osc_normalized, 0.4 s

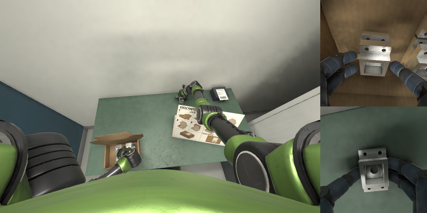R 660 -195 20, 14 0 -99, 0 -100 0, 33, tips 0 -25 144, 12 26 147, -12 26 147. L 227 232 45, 42 7 -91, -15 99 0, 50, tips 0 34 145, 12 -33 146, -12 -33 147. Base. Head 0 62. Camera 98 0 937, 47 0 -88, 0 -100 0

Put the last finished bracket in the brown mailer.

[0.001, -0.005, 0.092, 0.000, 0.000, 0.000, 0.70, 0.000, 0.000, 0.000, 0.000, -0.008, -0.003, 0.000, -0.009, -0.002, -0.011, -0.004, 0.097, 0.000, 0.000, 0.000, 0.19, 0.000, 0.007, 0.000, 0.000, 0.000, 0.000, 0.000, 0.000, 0.000, 0.000, 0.000, 0.000, 0.000, 0.000]
